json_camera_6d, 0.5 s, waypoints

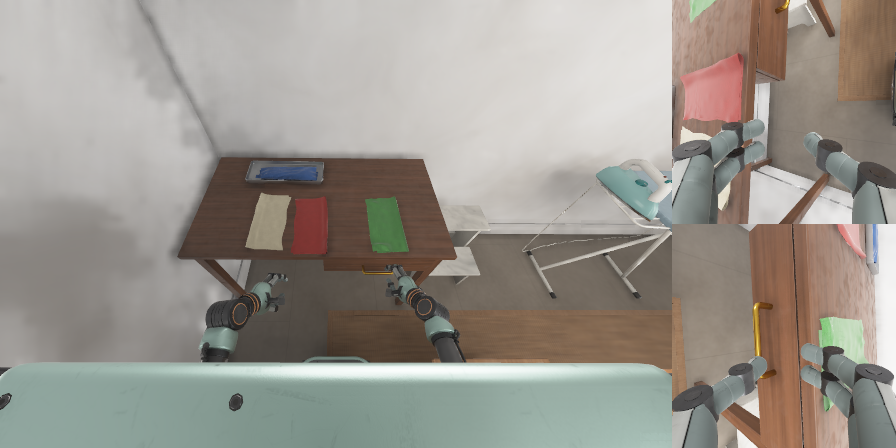R 204 194 848, -28 -23 93, 1 -97 -23, 31, tips 0 -25 145, 12 24 146, -12 23 147. L -183 214 749, 30 0 95, -1 100 0, 36, tips 0 27 145, 12 -26 147, -12 -26 147. Base. Head 0 55. Camera 1622, 2 -57 -82
{"right": {"position": [0.204, 0.194, 0.848], "rotation": [-0.960, 0.056, -0.275, 0.010, -0.972, -0.233], "gripper": 0.031, "thumb": [0.000, -0.025, 0.145], "index": [0.012, 0.024, 0.146], "middle": [-0.012, 0.023, 0.147]}, "left": {"position": [-0.183, 0.214, 0.749], "rotation": [0.955, 0.007, -0.298, -0.007, 1.000, 0.001], "gripper": 0.036, "thumb": [0.000, 0.027, 0.145], "index": [0.012, -0.026, 0.147], "middle": [-0.012, -0.026, 0.147]}, "base": [0.000, 0.000, 0.000], "head": [0.001, 0.959]}

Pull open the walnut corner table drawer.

{"right": {"position": [0.194, 0.224, 0.925], "rotation": [-0.960, 0.055, -0.274, 0.009, -0.974, -0.225], "gripper": 0.030, "thumb": [0.000, -0.024, 0.146], "index": [0.012, 0.023, 0.146], "middle": [-0.012, 0.022, 0.147]}, "left": {"position": [-0.183, 0.214, 0.749], "rotation": [0.955, 0.007, -0.298, -0.007, 1.000, -0.001], "gripper": 0.037, "thumb": [0.000, 0.027, 0.146], "index": [0.012, -0.026, 0.147], "middle": [-0.012, -0.026, 0.147]}, "base": [0.000, 0.000, 0.000], "head": [0.002, 0.959]}
